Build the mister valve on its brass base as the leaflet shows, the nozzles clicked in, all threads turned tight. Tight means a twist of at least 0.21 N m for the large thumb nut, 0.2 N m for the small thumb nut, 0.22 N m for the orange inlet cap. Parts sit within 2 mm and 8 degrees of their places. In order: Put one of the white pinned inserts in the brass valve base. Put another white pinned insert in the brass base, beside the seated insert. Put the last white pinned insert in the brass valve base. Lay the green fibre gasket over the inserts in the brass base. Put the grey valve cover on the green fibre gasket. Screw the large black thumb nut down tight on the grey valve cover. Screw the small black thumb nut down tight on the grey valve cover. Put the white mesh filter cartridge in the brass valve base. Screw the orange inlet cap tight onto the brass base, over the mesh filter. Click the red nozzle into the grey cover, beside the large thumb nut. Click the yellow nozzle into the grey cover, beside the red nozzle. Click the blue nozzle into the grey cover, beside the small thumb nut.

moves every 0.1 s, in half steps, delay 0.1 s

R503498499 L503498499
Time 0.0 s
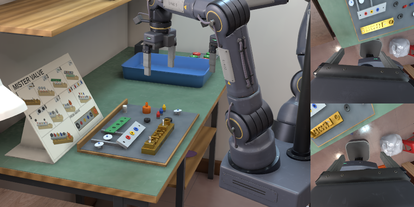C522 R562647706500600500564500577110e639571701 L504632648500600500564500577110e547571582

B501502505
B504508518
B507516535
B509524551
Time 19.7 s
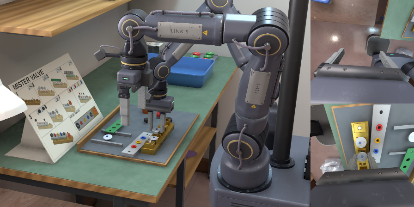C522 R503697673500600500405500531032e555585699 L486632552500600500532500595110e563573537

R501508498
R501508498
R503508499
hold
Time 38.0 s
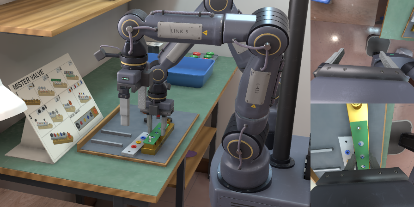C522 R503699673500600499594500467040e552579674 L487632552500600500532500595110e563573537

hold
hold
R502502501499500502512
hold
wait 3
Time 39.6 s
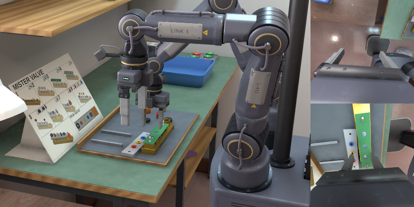C522 R497690668500600499594500465051e555577672 L487632552500600500532500595110e563573537

R422522433502508501500
R436534445500506500500
R462536467
R479530483500502500500
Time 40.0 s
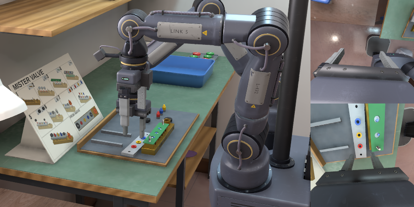C522 R482694655501600500592499461051e543584662 L486632552500600500532500595110e563573537

R494516493
hold
R504498502499500502500
hold
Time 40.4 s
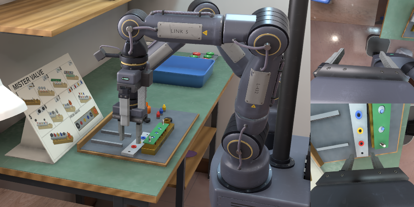C522 R480697653501600500592499461051e539587659 L486632552500600500532500595110e564573537

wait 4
R501498503
hold
hold
R504500502
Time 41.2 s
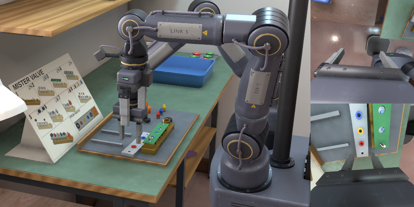C522 R480697653500600500592500461051e539587660 L486632552500600500532500595110e563573537

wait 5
R500506500
R500516500
R500530500
R502536501499502502500
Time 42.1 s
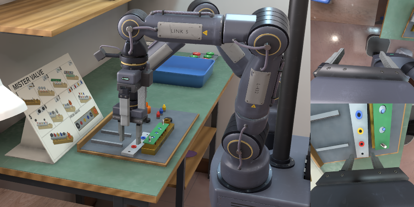C522 R480699653500600500592500461051e538588659 L486632552500600500532500595110e563573537

R502534501
R504528502
R502522501
R503514503
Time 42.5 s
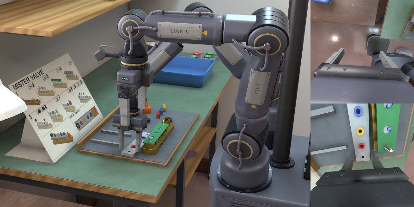C522 R480706653500600500592500460051e535591659 L486632552500600500532500595110e563573537

R502506512500498500500
R506502522
R509498530500498500500
R514498538500498500500
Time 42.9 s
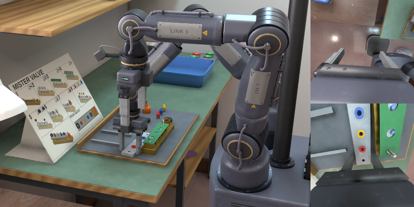C522 R480708655500600500592500461052e534592660 L486632552500600500532500595110e563573537

R515498541500496500500
R517500544
R515500541499496502500
R515500541
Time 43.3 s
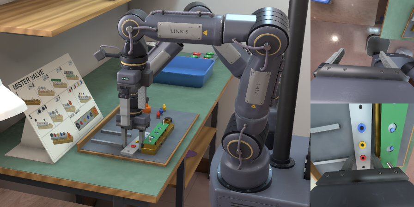C522 R483708663500600500593500462052e535591665 L486632552500600500532500595110e563573537

R515500532500498500500
R512498524
R507498514502498501500
R504498506
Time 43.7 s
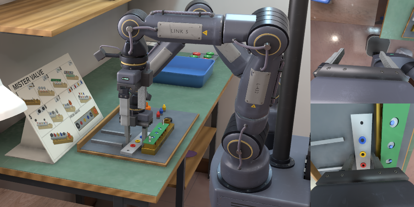C522 R485708670500600499593500464052e536590669 L486632552500600500532500595110e563573537

hold
R502498501500500500489
hold
hold
hold
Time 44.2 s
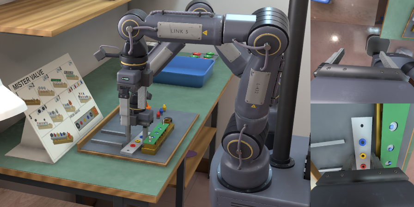C522 R485708670500600500593500464051e537590669 L486632552500600500532500595110e563573537

hold
hold
R502500501500500500494
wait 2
R502484501
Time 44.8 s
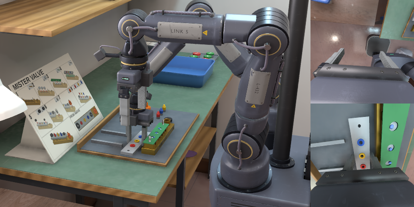C522 R485708670500600500593500464046e537590669 L486632552500600500532500595110e563573537

R504466502
R509436504e538470512
R517418507500498500500
R527418513498496499500
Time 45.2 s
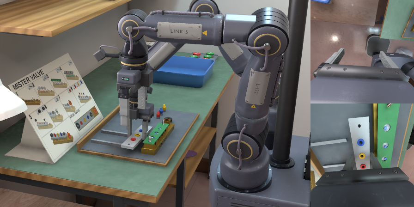C522 R486699671499600500593501464046e540587670 L486632552500600500532500595110e563573537

R537438520498496499500
R535466519500496500500
R528486516
R516498509
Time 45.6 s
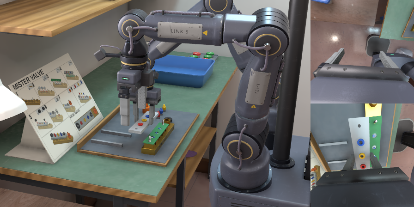C522 R492689674499600499595500467046e552579674 L487632552500600500532500595110e563573537

R508500506
hold
hold
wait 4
R520498493498498499500
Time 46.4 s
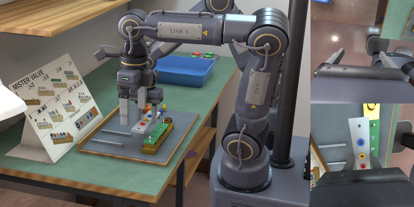C522 R494689675500600500595500467046e553579674 L486632552500600500532500595110e563573537

R536500487
R548504483
R546510484
R531514489
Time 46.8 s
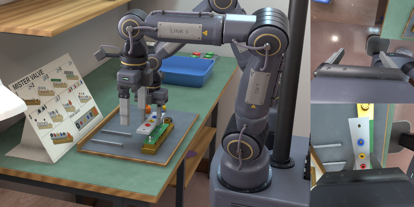C522 R499690673500600499595500468046e556577675 L487632552500600500532500595110e563573537

R513516495
R503518499
R502524501498498499500
R502524501
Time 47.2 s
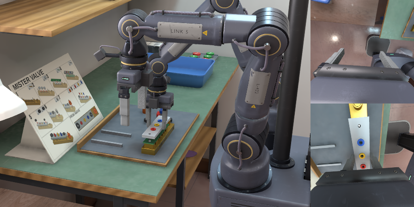C522 R503693672500600499595500468046e556577674 L486632552500600500532500595110e563573537

R502520501499500502500
R503510499
hold
R502500501
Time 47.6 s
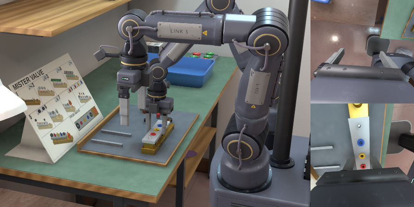C522 R503697672500600499595500469046e553578674 L486632552500600500532500595110e563573537

hold
hold
R502500501500500500510
hold
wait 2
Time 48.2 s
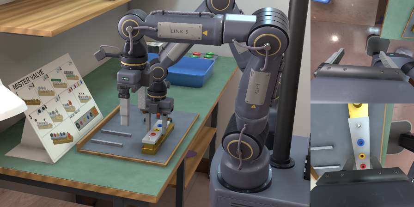C522 R503697672500600499595500469054e553578674 L486632552500600500532500595110e563573537

hold
hold
R502484501
R504470506500496500489
R510460528500472500500
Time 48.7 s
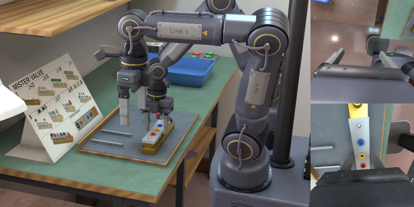C522 R503695672500600499595500469056e554578674 L486632552500600500532500595110e563573537

R518464555500446500500
R526476584499418502500
R530490601501402503500
R533500609502396501500
